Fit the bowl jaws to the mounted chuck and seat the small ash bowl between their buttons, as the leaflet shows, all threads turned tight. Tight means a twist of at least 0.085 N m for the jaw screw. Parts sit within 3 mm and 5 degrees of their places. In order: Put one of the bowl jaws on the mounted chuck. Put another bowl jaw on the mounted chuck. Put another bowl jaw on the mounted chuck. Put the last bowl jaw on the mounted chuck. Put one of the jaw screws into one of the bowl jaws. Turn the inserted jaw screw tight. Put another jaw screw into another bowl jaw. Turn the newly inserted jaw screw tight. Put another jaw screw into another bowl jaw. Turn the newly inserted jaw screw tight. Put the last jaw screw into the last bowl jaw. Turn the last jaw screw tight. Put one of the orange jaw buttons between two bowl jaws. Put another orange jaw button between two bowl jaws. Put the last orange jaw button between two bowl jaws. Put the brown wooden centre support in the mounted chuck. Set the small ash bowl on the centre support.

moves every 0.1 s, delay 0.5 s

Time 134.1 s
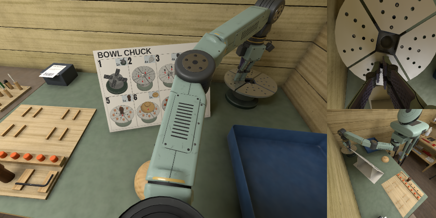C545 R579586390499600500498500400005e515548331 E498545

R500502499499560500500
R500502499499557500500
R500502500499537500500
R500502500500514500510
hold
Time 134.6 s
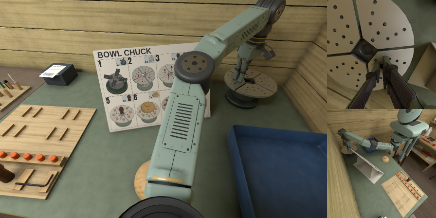C545 R580586390500600500409500458005e515549331 E498545

hold
R499501501
R497500501500495500500
R497499501500475500500
R498498501500452501500
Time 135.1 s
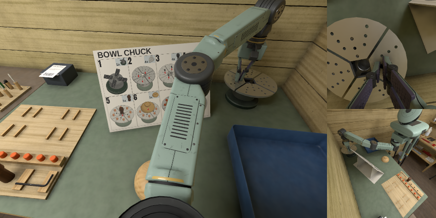C545 R580586390500600500405500533006e515550331 E498545

R498498501500442501500
R500499501500440500500
R500501501500440500500
R500500501500440500500
R499499500500440500500
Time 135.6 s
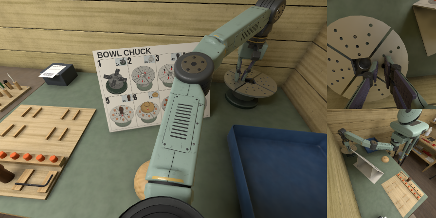C545 R580586389500600500402500518015e515549331 E498545

R499500500500440500500
R498500500500441501500
R498500499500440501500
R499500498501441500500
R499501498501440500500
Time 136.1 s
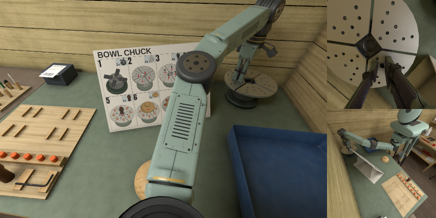C545 R579585390500600500449500414016e516548331 E498545

R499500498500440500500
R501500498500441500500
R502500498500441500500
R503500498500441500500
R503500499500441500500
